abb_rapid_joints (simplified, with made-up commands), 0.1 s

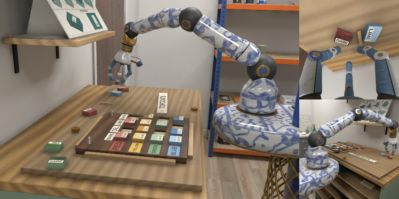R joints 6 53 -32 60 38 62 -81, 685 -211 76, 27 2 -96, 71 67 21, 46, tips 0 -31 147, 27 15 147, -27 15 147. Torso joints 544. Base. Camera 334 1241 418, 12 -95 -28, -99 -14 3
MoveAbsJ [5.8,53.5,-32.2,59.6,37.6,61.6,-81.0], v10, fine, tool0;
g_MoveTo 45.9;
Set_thumb [0.0,-31.4,146.8];
Set_index [26.7,15.4,146.8];
Set_middle [-26.5,15.3,146.6];
Set_torso [543.8];
Set_base [0.0,0.0,0.0];

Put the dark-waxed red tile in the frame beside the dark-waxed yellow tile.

MoveAbsJ [4.6,55.4,-36.0,57.1,39.5,65.6,-57.4], v200, fine, tool0;
g_MoveTo 53.8;
Set_thumb [0.0,-35.3,146.8];
Set_index [30.1,17.7,146.8];
Set_middle [-30.0,17.4,146.6];
